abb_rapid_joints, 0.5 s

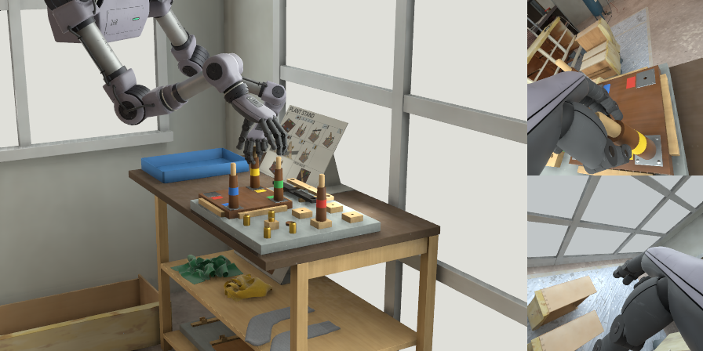R joints 22 -10 96 -10 -81 -1, 586 -210 1235, 0 0 -100, 100 0 0, 96, tips 15 -12 123, 26 105 124, 5 106 125, -16 106 122, -40 102 103. L joints 2 40 63 73 -92 -124, 281 503 1007, -1 1 -100, 21 98 1, 33, tips 15 -23 124, 23 -71 125, 5 -70 125, -12 -42 58, -28 -40 52. Torso joints 791. Base. Camera 1322 -2083 1716, -35 90 -27, 93 36 0
T_ROB_R: MoveAbsJ [22.3,-10.2,96.1,-9.8,-81.3,-1.1], vmax, fine, tool0;
T_ROB_R: g_MoveTo 96.0;
T_ROB_R: Set_thumb [15.0,-12.0,123.1];
T_ROB_R: Set_index [25.9,105.4,124.4];
T_ROB_R: Set_middle [5.0,106.3,125.3];
T_ROB_R: Set_ring [-16.1,106.2,121.7];
T_ROB_R: Set_little [-39.7,102.0,103.2];
T_ROB_L: MoveAbsJ [2.2,40.0,62.9,73.2,-92.3,-124.4], vmax, fine, tool0;
T_ROB_L: g_MoveTo 32.5;
T_ROB_L: Set_thumb [14.7,-23.2,124.0];
T_ROB_L: Set_index [22.7,-71.4,125.5];
T_ROB_L: Set_middle [5.0,-70.0,125.3];
T_ROB_L: Set_ring [-11.7,-41.9,57.6];
T_ROB_L: Set_little [-27.7,-40.2,52.3];
Set_torso [790.7];
Set_base [0.0,0.0,0.0];

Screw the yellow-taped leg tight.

T_ROB_R: MoveAbsJ [22.3,-10.2,96.0,-10.0,-81.2,-1.1], vmax, fine, tool0;
T_ROB_L: MoveAbsJ [-24.1,50.4,83.4,93.5,-42.9,-73.3], vmax, fine, tool0;
T_ROB_L: g_MoveTo 34.2;
T_ROB_L: Set_thumb [14.7,-22.2,124.0];
T_ROB_L: Set_index [22.5,-71.1,125.5];
T_ROB_L: Set_middle [5.0,-71.1,125.2];
T_ROB_L: Set_ring [-11.5,-39.9,65.3];
T_ROB_L: Set_little [-27.2,-38.0,59.2];
Set_base [0.1,-0.1,0.0];
